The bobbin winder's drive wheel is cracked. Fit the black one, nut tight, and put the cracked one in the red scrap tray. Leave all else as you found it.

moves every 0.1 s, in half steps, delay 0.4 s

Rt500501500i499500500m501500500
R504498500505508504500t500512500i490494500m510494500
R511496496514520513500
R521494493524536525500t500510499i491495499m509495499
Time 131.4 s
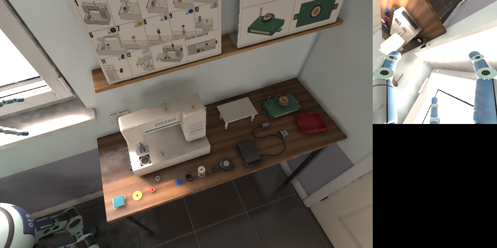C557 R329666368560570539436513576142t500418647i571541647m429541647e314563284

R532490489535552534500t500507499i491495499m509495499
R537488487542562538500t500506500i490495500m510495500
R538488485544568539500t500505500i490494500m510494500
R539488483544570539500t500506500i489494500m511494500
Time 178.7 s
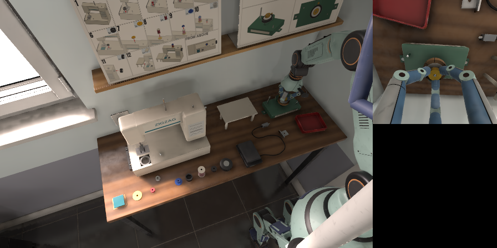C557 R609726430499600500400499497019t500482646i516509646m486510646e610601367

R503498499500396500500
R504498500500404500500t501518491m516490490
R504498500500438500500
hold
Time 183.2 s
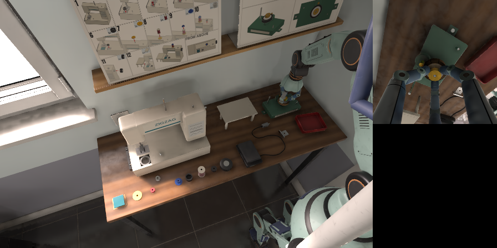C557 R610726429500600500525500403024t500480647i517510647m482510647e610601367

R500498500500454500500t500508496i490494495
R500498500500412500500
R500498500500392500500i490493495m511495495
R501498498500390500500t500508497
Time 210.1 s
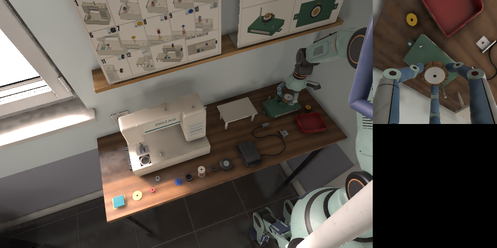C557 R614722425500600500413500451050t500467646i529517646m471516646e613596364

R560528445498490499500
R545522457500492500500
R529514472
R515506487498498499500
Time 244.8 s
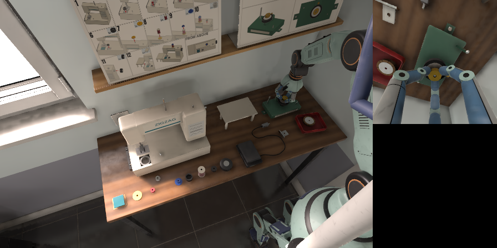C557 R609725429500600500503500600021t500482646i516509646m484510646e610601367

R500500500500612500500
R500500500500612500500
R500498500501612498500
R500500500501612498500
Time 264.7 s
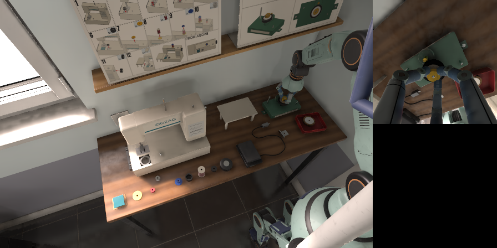C557 R610726429500600500571500430019t500481646i514505645m489515645e610601368

R501434480527498500500t500488500i512510500m486503501
R500416467538498500500t500488501i513509501m485503501
R502410459542500500500
R502418459538500499500t500495500
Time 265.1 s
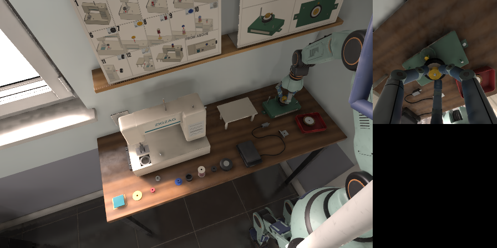C557 R609723429500600503571502430030t500475646i520509646m484517645e610597364

R502436468529500499500i502502500
R501458479520500501500
R500482491509500500500
hold
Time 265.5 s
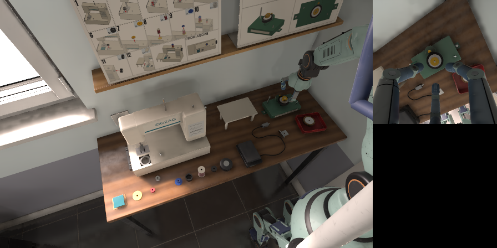C557 R610705423500595530572521433056t500463647i532517647m469519646e611578343

R500502500500500500500m499499500
R502500501
hold
R500500500
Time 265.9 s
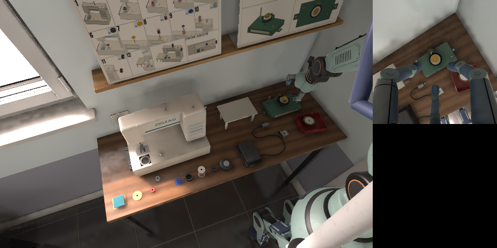C557 R610697419500591542572529437059t500462646i533519647m468520646e611574336

hold
hold
hold
hold
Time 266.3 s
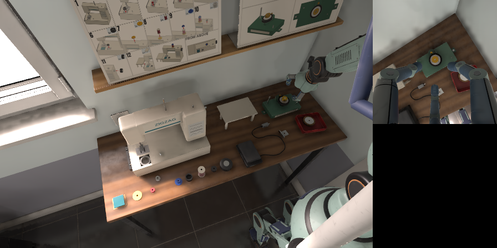C557 R610697419500591542572530437059t500462646i533519647m467519646e611574336

hold
hold
hold
hold
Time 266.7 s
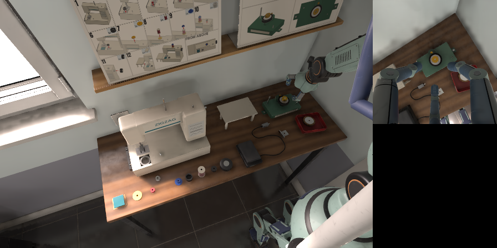C557 R610697419500591542572530437059t500462646i533519647m467519646e611574336

hold
hold
hold
hold
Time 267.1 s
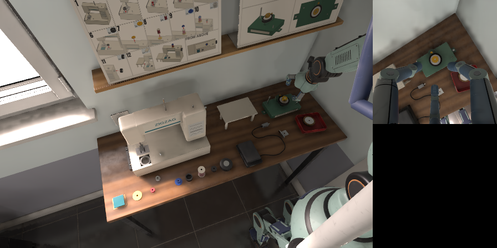C557 R610697419500591542572530437059t500462646i533519647m467519646e611574336

done
